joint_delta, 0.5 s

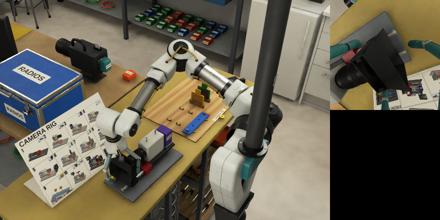R joints 108 9 -108 110 103 -78 70, 456 73 113, -1 -14 -99, 90 43 -7, 112, tips 0 -62 200, 51 29 199, -57 33 200. Torso joints 401. Base. Camera -286 839 1300, 44 -63 -64, -82 -58 1

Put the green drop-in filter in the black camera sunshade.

R508502509499511492497496t500501500i501500500m504497500 B500500500
